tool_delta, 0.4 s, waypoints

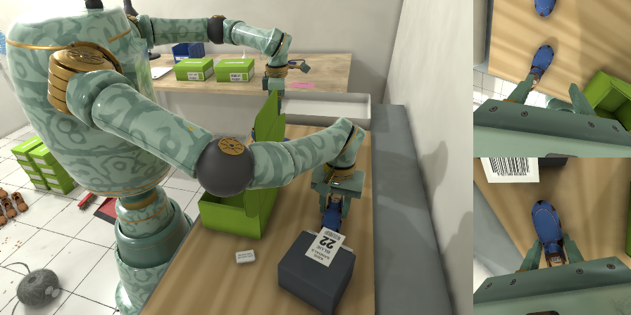R 191 539 516, 1 100 0, -90 0 43, 42. L 93 417 854, -1 100 1, -17 1 -99, 70. Base. Camera 597, -6 57 82, 100 10 0

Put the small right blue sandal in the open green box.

R495518345501500500491 L499500500 B500500500
